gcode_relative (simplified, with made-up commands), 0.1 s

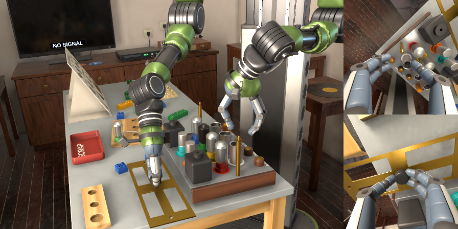R 602 -110 77, 0 0 -100, -79 -61 0, 18, tips 0 -17 144, 12 18 146, -12 18 146. L 438 67 192, 0 1 -100, 4 -100 -1, 43, tips 0 30 145, 12 -29 147, -12 -29 146. Base. Camera 1225 349 570, -78 -50 -38, -52 85 -6

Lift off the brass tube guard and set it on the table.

T1 G91 G1 X-0.3 Y0.4 Z-8.2 A0.0 B0.0 C0.0 S3.6
T2 G91 G1 X-9.3 Y-7.2 Z-10.5 A-0.1 B0.4 C-3.8 S42.6
